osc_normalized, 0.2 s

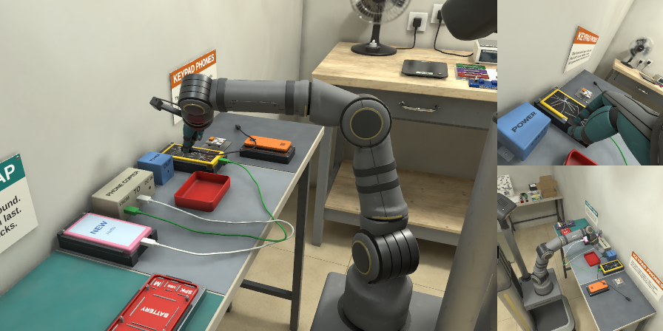R 522 -88 935, 36 0 -93, 3 -100 1, 2, tips 13 29 105, 13 49 106, 5 38 53. Base. Camera 68 742 1377, 31 -83 -46, -94 -35 0

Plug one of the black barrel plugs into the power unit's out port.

[0.019, 0.079, -0.156, -0.002, -0.007, -0.010, 1.00, 0.000, 0.000, 0.000, 0.000, 0.000, 0.000, 0.000, 0.000, 0.000, 0.000, 0.000, 0.000]
